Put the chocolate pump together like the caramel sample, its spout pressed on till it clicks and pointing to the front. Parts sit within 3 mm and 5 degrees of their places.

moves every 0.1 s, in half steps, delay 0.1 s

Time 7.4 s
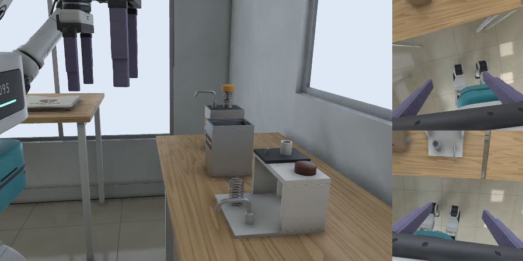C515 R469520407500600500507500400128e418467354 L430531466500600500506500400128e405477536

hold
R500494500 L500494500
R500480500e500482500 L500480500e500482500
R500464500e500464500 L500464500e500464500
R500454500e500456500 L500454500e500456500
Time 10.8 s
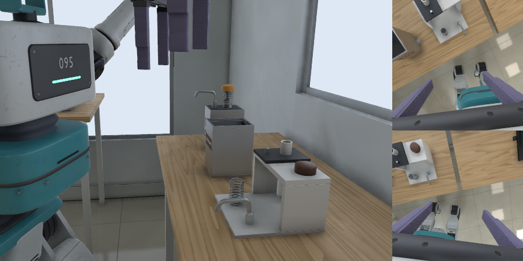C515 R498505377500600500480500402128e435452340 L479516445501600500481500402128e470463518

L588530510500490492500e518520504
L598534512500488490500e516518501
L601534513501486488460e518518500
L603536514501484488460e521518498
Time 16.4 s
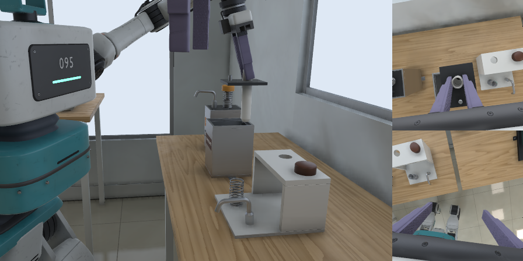C515 R498505377500600500480500402128e435453340 L536527497526597504516500401026e467483542

L472500557
L482500537
L490500518
L496498507
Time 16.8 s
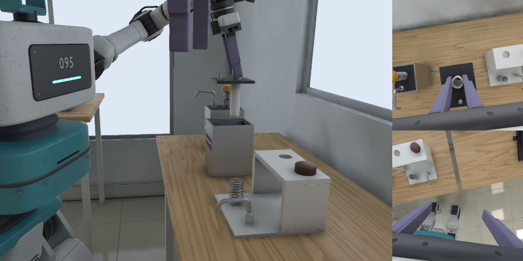C515 R498505377500600500480500402128e435453340 L530527508525597504516500401026e460491550

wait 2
L500500500
hold
L500510500
L498528500
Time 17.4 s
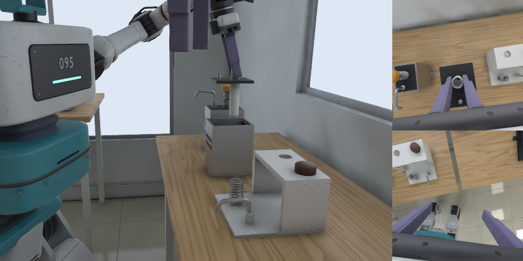C515 R498505377500600500480500402128e435452340 L530527509525597504516500401026e459491550

L498550500
L500570500e489526514
L500580500
L498582500
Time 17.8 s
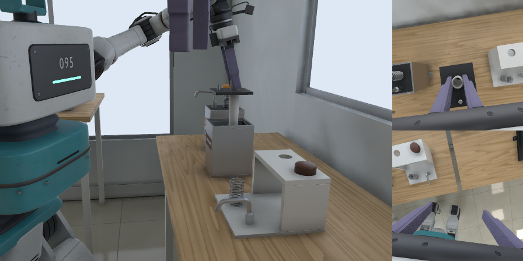C515 R498505377500600500480500402128e435453340 L530538509525597504516500401026e458495553

L498576500
L500562500
L500544500
L500526500
